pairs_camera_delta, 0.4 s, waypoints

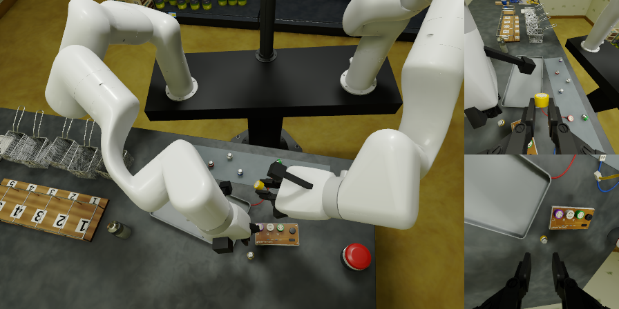R 9 198 660, 28 53 80, 96 -17 -23, 32. L 83 79 624, -68 0 73, 38 -85 36, 19. Camera 801, -8 -47 -88

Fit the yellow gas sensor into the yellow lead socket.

R: position x=+27 y=+47 z=+32 rotation rx=+2.7 ry=-16.7 rz=-5.1 | L: position x=+0 y=+0 z=+0 grip=-19
